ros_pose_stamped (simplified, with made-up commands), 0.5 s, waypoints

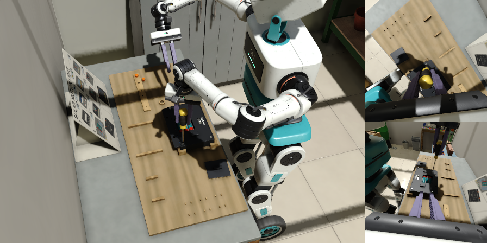R 426 -178 1048, -6 76 -64, 100 8 0, 20. L 442 127 1066, 0 0 -100, 92 -40 0, 33. Base. Camera 665 1165 2312, -13 -63 -76, -98 20 0
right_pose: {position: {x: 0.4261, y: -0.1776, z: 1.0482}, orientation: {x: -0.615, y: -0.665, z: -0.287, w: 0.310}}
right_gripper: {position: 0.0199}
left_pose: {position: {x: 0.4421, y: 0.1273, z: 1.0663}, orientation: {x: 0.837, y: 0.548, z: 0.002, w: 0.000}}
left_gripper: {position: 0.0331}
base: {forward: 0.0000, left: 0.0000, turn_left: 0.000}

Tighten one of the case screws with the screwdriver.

right_pose: {position: {x: 0.4266, y: -0.1775, z: 1.0478}, orientation: {x: -0.616, y: -0.665, z: -0.287, w: 0.310}}
left_pose: {position: {x: 0.4419, y: 0.1271, z: 1.0623}, orientation: {x: 0.966, y: 0.260, z: -0.001, w: 0.000}}
left_gripper: {position: 0.0004}
base: {forward: 0.0002, left: -0.0001, turn_left: 0.000}
